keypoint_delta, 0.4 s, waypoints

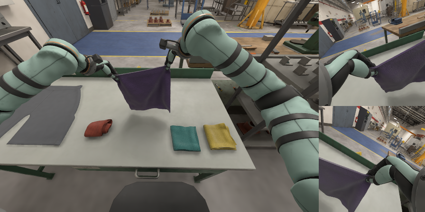R 32 228 418, -33 93 14, 4 -14 99, 0, tips 10 31 105, 18 38 104, 4 41 106. L -189 277 408, 47 88 11, 13 5 -99, 0, tips 12 -34 105, 18 -42 105, 3 -41 105. Base. Head 0 42. Camera 752, 0 76 65, 100 0 0

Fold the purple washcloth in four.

R505520505486495490486497490t509541475i495476484m501485491 L498475515482509482486511482t507462476i496526485m501513492 B501500500 E499500
